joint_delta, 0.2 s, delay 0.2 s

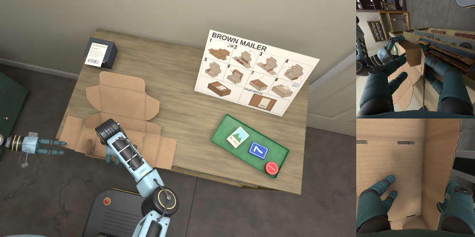R joints 44 12 -64 76 56 -98 -126, 410 -35 849, -25 0 -97, -97 -1 25, 80, tips 19 -48 131, 19 48 131, -19 48 131, -19 -48 131. L joints -11 50 -11 102 109 -62 -96, 380 187 903, 14 -87 -48, 7 49 -87, 35, tips 19 25 131, 19 -26 131, -19 -25 131, -19 28 132. Torso joints 783. Base. Camera 342 -309 1840, 27 6 -96, 21 -98 0

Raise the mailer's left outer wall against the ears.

R501486498459512498481501t499499500i500499500m500500500r500501501 L560506432640414568688499t500500500i500500500m500499500r500496499 T499 B500500500
